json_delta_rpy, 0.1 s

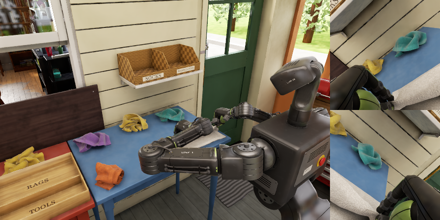R 473 -94 867, 34 0 -94, 94 0 34, 0, tips 15 32 124, 21 47 125, 7 45 124, -13 47 121, -28 49 109. L 481 140 871, 36 1 -93, -93 -1 -36, 0, tips 15 -37 125, 22 -49 125, 5 -49 126, -13 -47 122, -28 -49 110. Base. Camera -293 742 1536, 75 -48 -46, -55 -84 -2

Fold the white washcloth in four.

{"right": {"position": {"x": -3.9, "y": 0.4, "z": -4.3}, "rotation": {"roll": 0.0, "pitch": -0.5, "yaw": 0.0}}, "left": {"position": {"x": -3.8, "y": 0.0, "z": -4.4}, "rotation": {"roll": 0.1, "pitch": -0.2, "yaw": 0.0}}}
